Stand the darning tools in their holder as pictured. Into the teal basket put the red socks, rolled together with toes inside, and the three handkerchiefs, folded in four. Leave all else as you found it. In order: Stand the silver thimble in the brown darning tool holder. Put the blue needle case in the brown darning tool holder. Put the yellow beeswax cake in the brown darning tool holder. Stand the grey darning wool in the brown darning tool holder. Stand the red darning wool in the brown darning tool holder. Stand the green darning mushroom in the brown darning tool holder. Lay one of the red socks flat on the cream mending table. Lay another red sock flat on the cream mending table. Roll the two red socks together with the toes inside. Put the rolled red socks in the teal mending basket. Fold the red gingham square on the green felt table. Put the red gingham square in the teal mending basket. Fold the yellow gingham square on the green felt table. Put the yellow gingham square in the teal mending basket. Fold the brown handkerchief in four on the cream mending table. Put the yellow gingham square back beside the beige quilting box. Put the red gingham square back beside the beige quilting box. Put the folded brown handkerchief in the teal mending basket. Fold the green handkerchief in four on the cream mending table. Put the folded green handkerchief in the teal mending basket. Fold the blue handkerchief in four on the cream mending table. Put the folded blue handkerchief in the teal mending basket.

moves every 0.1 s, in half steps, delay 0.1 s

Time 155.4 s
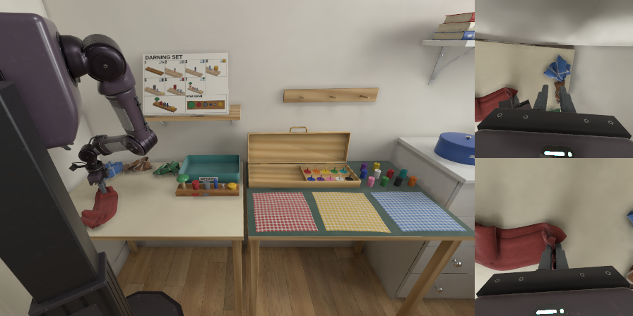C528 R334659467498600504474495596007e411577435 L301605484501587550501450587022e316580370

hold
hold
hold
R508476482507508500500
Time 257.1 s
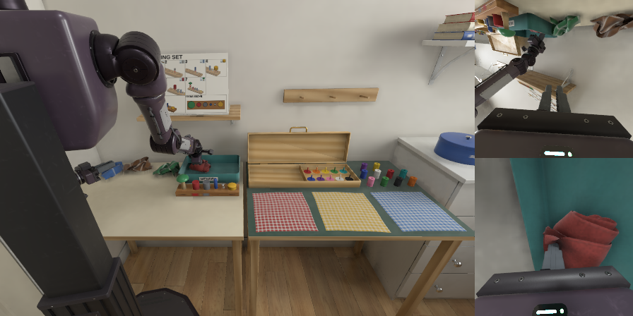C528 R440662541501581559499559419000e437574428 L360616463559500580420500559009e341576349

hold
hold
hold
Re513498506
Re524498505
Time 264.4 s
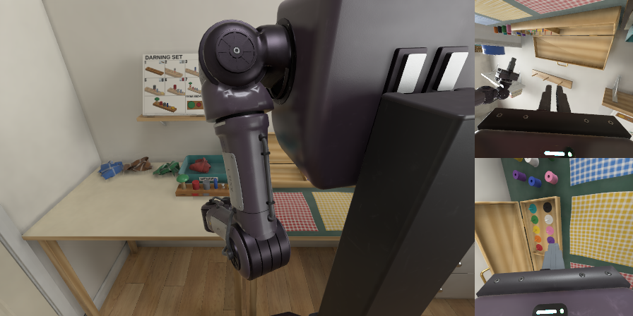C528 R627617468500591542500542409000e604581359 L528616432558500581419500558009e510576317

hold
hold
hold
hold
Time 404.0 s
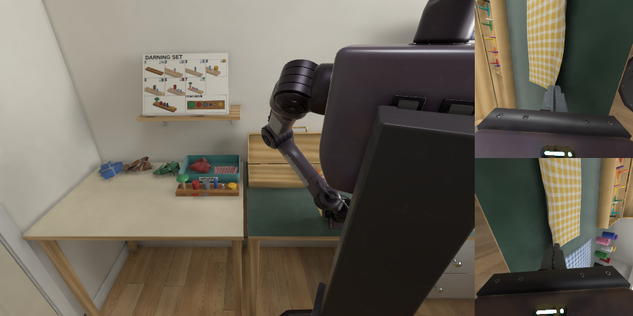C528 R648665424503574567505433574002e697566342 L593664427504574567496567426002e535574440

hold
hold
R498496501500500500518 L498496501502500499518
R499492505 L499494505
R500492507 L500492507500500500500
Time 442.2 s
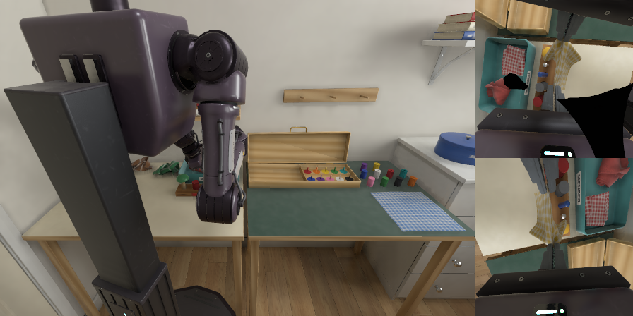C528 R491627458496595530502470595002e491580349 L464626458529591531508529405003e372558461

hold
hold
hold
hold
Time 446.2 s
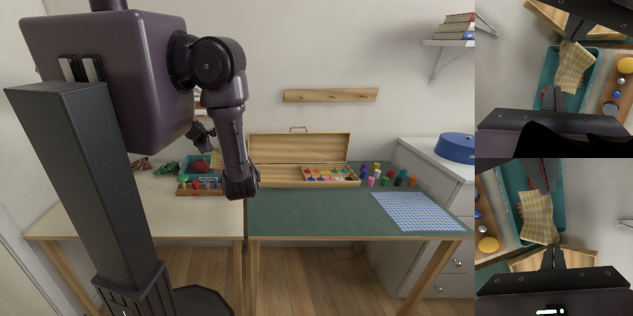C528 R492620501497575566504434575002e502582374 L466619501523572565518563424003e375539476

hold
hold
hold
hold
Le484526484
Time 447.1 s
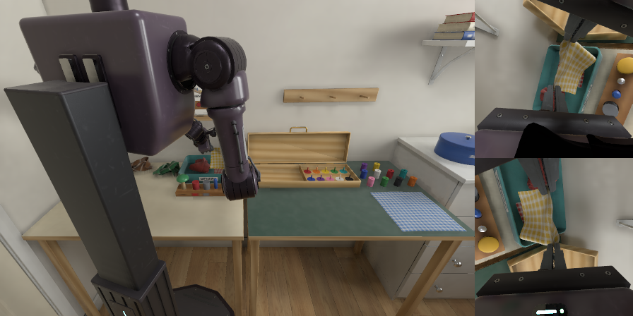C528 R492620501497575566504434575002e502582374 L466619501523572565518563424003e370547470

Le483542464
Le488542463
Le491540461
Le495538461
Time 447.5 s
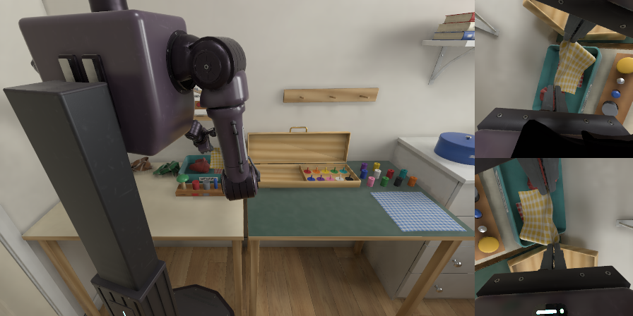C528 R492620501497575566504434575002e502583374 L466619501523572565518563424003e366557462

Le499536459
Le504538456
Le509538455
Le512538453
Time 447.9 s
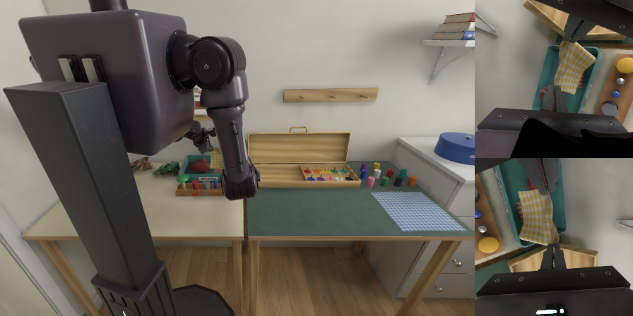C528 R492620501497575566504434575002e502582374 L466619501523572565518562424003e365565453

Le515534454
hold
hold
L500498500
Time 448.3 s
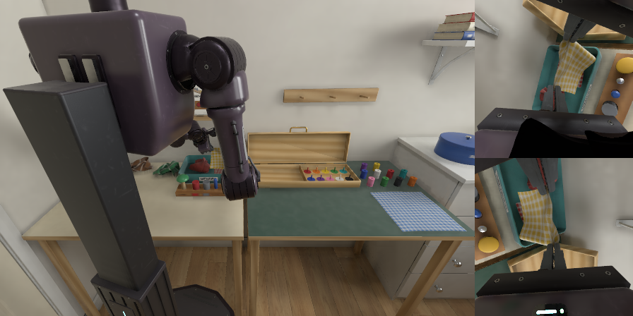C528 R492619501497575566504434575002e502582375 L466619501523572565518563424003e367571444

hold
hold
hold
hold
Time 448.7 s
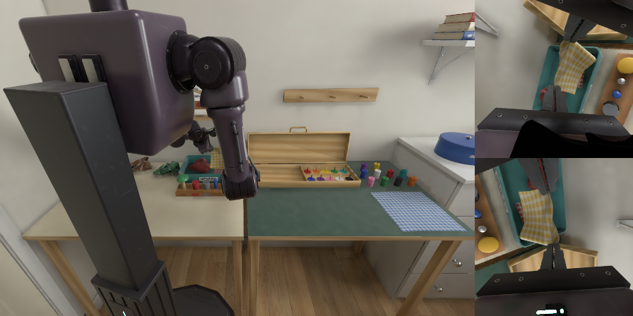C528 R492620501497575566504434575002e502582375 L466619502523572565518563424003e367571445

hold
hold
R500516532507500500500 L499516531504498500500
R501534564512500500500 L500534563512496500500
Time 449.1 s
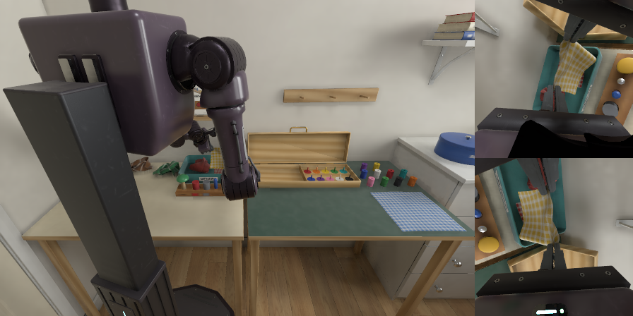C528 R492620502497575566504434575002e502582375 L466619502523572566518563425003e367571445

R503544575512500500500 L501544576512496500500
R500544572509500499500 L500544572509498499500
R500538563509500499500 L498538564509498499500
R499528554509500499500 L499530554507498500500
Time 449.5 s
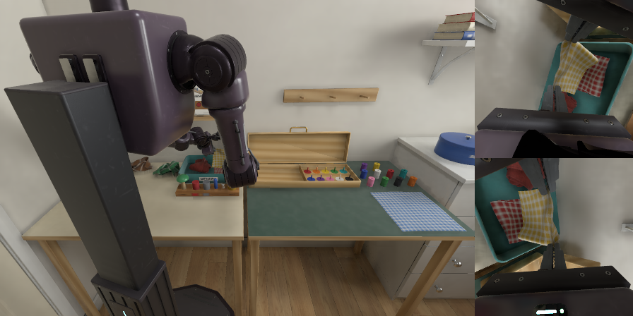C528 R493630518497570572504428570002e502581387 L466629518521567572520569430003e373572446

R498520548507502500500 L499520549506498499500
R500512547505502501500 L498514548
R501508548504500500500 L500508547504500500500
R503504552 L500502551
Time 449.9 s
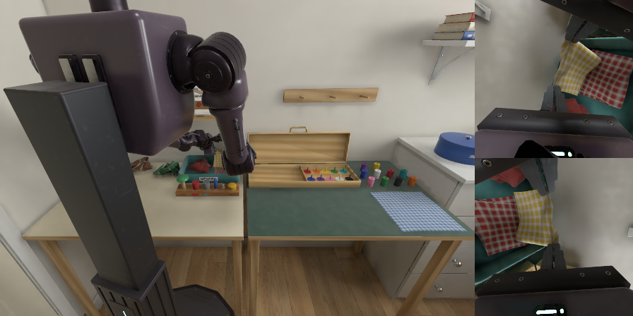C528 R493634530497566575505425566002e501578398 L466634530520564574521571433003e379571448

R501502548502500499500 L501502548
R498500540503500501500 L499502542502498499500
R499500522 L499500522
hold
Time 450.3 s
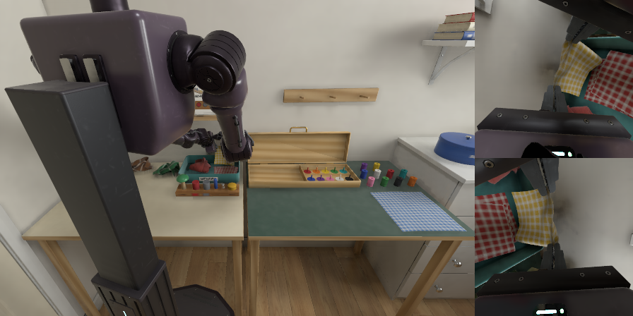C528 R493635540497565576505424565002e499573410 L466635540520562576522572435003e384570451

hold
R499496494
hold
hold
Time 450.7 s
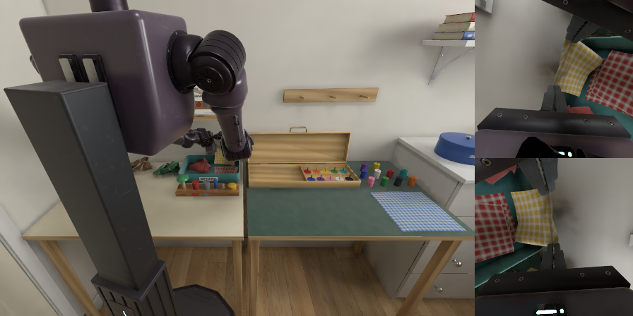C528 R493635540497565576505424565002e499573411 L466635540520562576522572435003e385570451

L501498502
hold
hold
hold
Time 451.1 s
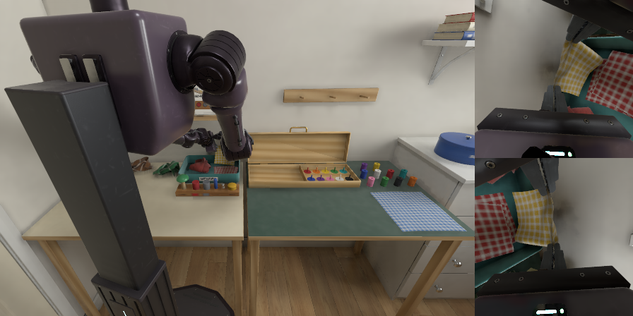C528 R493635540497565576505424565002e499573411 L466635541520562576522572435003e385569451

hold
hold
R501506495 L500506496
R501512490499500498500 L501512490498502501500
R499512479496500500500e492504495 L501512478497502502500
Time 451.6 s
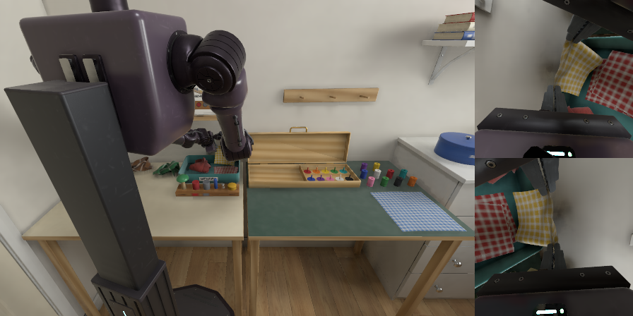C528 R493636540497565576505424565002e499573411 L466635540520562576522572435003e385569451

R499510466493500500500 L499508466494502501500
R498508457493500500500 L498508457492502502500
R499508452490500499500 L498510453490502503500
R501514451488500500500 L499514452489504502500
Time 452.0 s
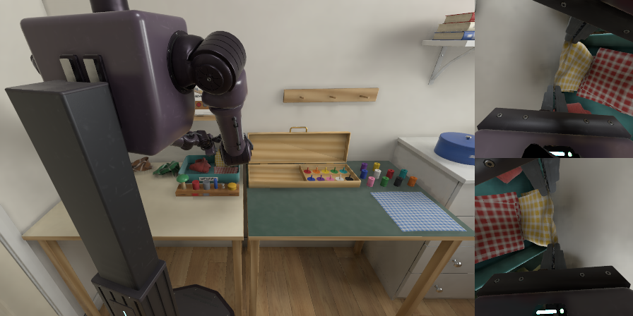C528 R493639534497568573504427568002e499575406 L466638534520566572520570431003e383571449

R500518453487498501500 L499518454488504503500
R500512472 L500510472
R499502491
hold
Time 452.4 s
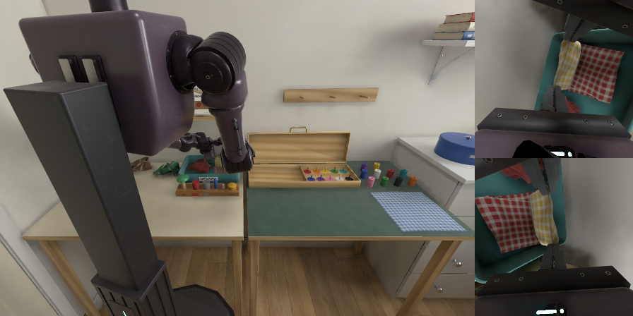C528 R493642525497574567504433574002e500578400 L466641526520571567517565426003e381573446

hold
L499498498
R501498497
L498498497
hold
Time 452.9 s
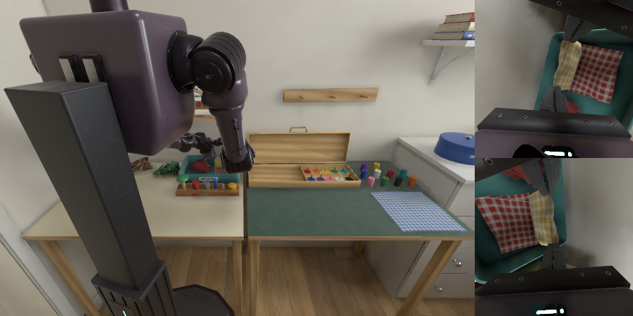C528 R493642525497574567504433574002e500578400 L466641526520571567517565426003e381573446

hold
hold
R499512479493500500500 L499512479491502501500
R499526463484500500500 L498524462485504502500
R498532457481500500500 L498532457483506503500
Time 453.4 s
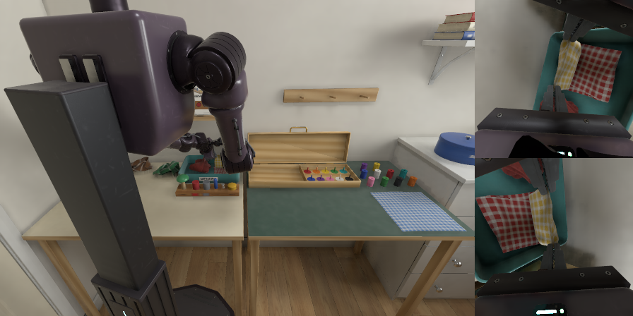C528 R493643524497575566504435576002e500578400 L466643524521573565516563424003e380573445

R498532462482500501500 L498534462483504503500
R499534463482498501500 L499534463482504501500
R500532468481498500500 L500534465482504501500
R501530469484500500500 L499530470485504502500
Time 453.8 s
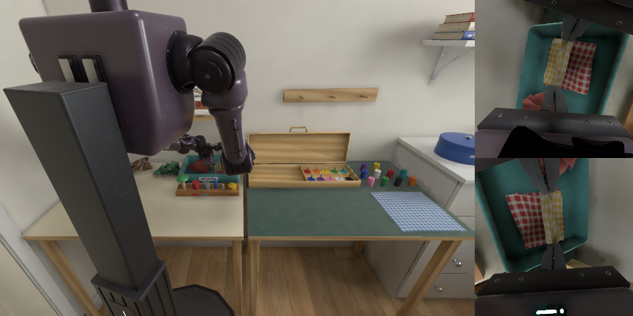C528 R492651515496584554504446584002e500578399 L466650516521581554513553416003e381575442

R498526473487500501500 L498528473485504502500
R499524475487500501500 L499524475487504501500
R500518481488500500500 L500518481488502500500
R501514486490498499500 L499514487490502499500
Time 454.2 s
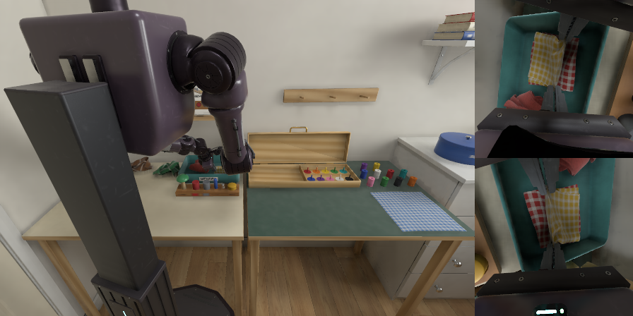C528 R492657510496589544504456590002e499578400 L466657510522587544509543410003e383576440

R500510488493498500500 L500510488493502500500
R499506491496500500500
L500500496
hold
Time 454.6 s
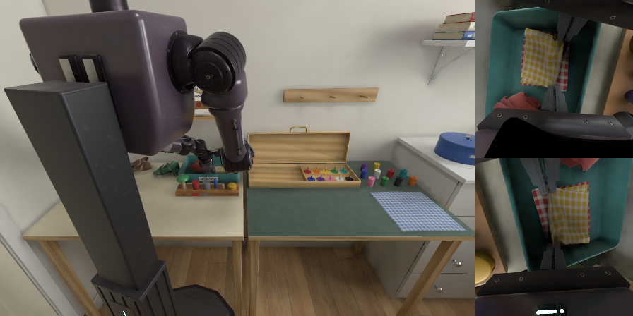C528 R493660508495592539503461592002e499578401 L466659508523589539508538408003e384576439

hold
R499498498497500499514 L499498498497502499513
R499500498493500500500 L499500498493502500500
R499502498487500501500 L499502498487502501500
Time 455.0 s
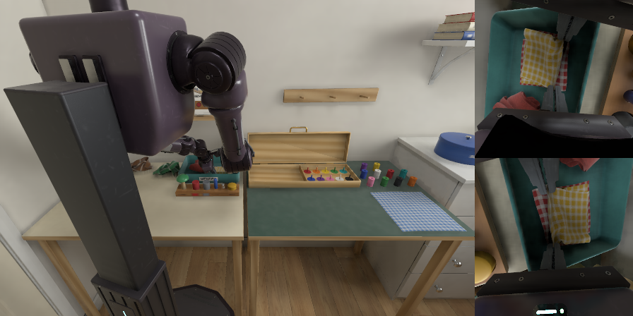C528 R493660507496592538503462592002e499577401 L466659508523590538508537407003e384576439

R500502496482500501500 L498500497484504500500
R499500491481498500500 L499500494484504500500
R500498488483498499500 L498500489482504501500
R499496487484500500500 L499498487484504500500
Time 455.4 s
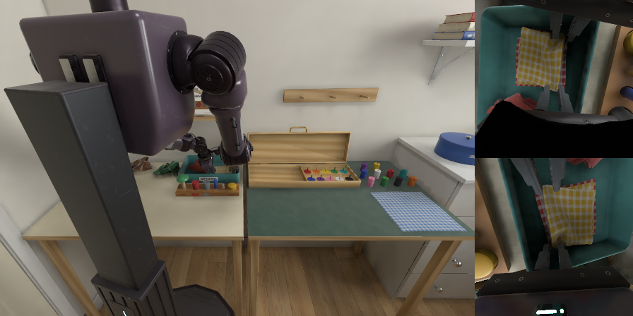C528 R493661507495596527503473596016e498575408 L466660507523593527506527404016e387576440

R497494488487500501500 L500496488486504499500
R499490491 L499490491
R500486493 L499484494
R501478497509500499500 L499478498509498499500
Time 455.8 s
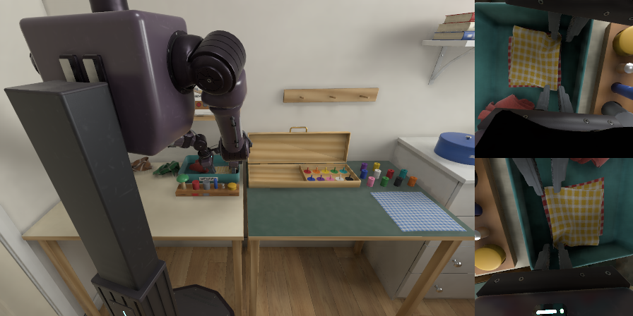C528 R492660505495598518502482598016e498573411 L466659505524595517503517402016e390575441

R500472504519500500500 L500472507519496500500
R501468509525502499500 L499468510526494501500
R499466514530502499500e503516459 L499466514530492499500
R500468519532502500500e503514461 L499468517532492500500
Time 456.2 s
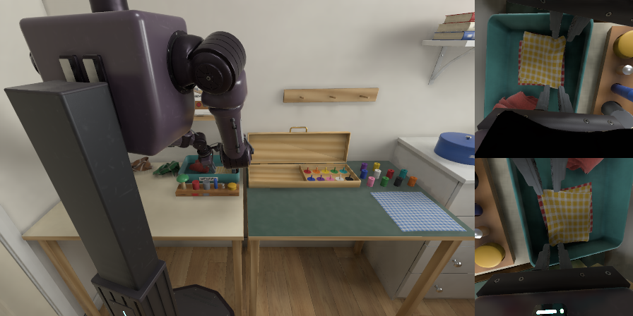C528 R493655506496595530503470595016e499577403 L466654507523593529506529404016e384576439

R501470521532500500500 L501472521532492500500
R500474523530500499500 L502476522528492500500
R500480523523502500500 L502478522522494498500
R501488513514502501500 L499488514513498499500
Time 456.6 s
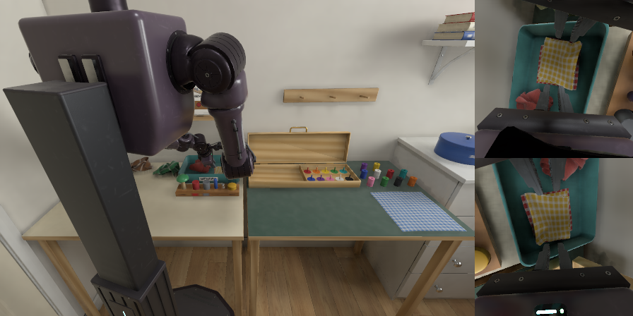C528 R492648511496586551503449586016e500579395 L466648511521584551511549414016e378575442

hold
hold
hold
R495514499487498498484 L509514492488502503484
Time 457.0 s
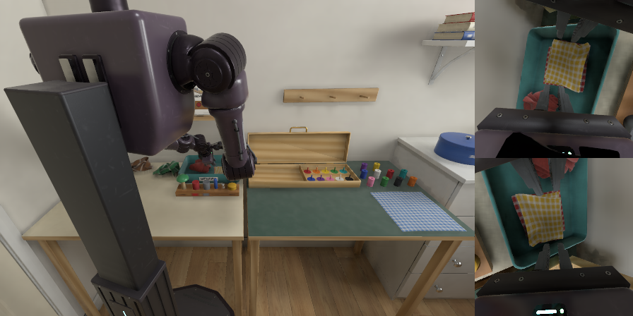C528 R493647513496583556504444583016e501580394 L466646514521580556512554417016e378574443

R491528496473498497500 L518528487475506508500
R493532492468500498500 L515532486469508507500
R497532488467500499500 L507532484469506502500
R498532485468498500500 L500534481468506500500
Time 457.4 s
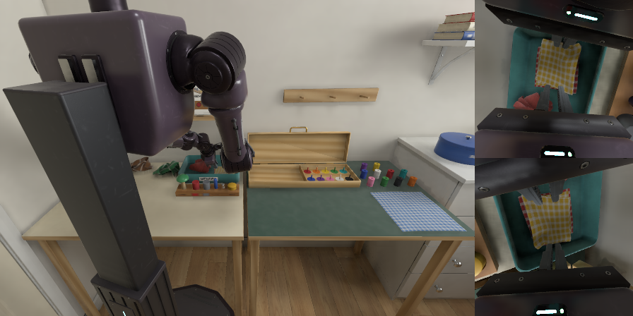C528 R491652512497590543503458590000e499577402 L469651512519589542508542409008e385575442

R497532483469498499500 L499534482469506499500
R499532482477500500500 L499532487477506500500
R500526488487500501500 L501526490487504501500
R499520491493500500500 L499520494493502500500
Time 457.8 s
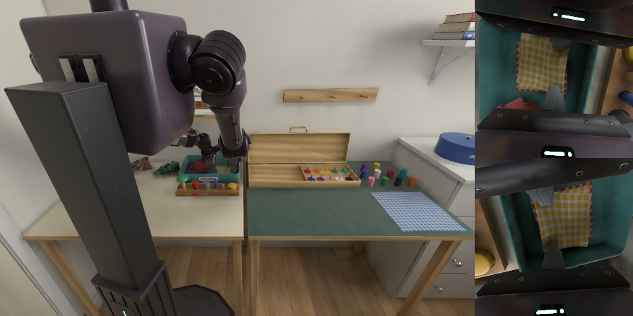C528 R491660510497598522502478598000e497571414 L469659509521596521503521402000e394574443

R499512494496500500500 L500514496496500500500
R499508494 L498512497
R501504497 L499508498500500500500
L499504498
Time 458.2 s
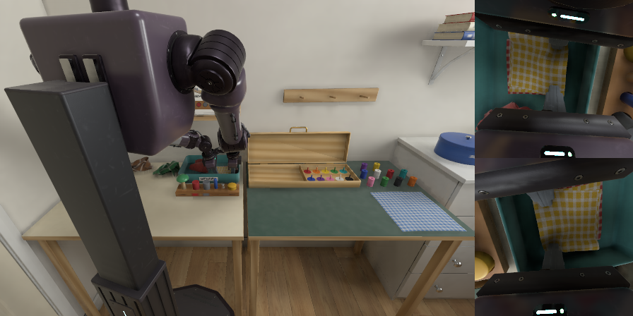C528 R491664509497598518502482598000e496568418 L469664508520596517503517401000e397572445

hold
R500498496
hold
hold
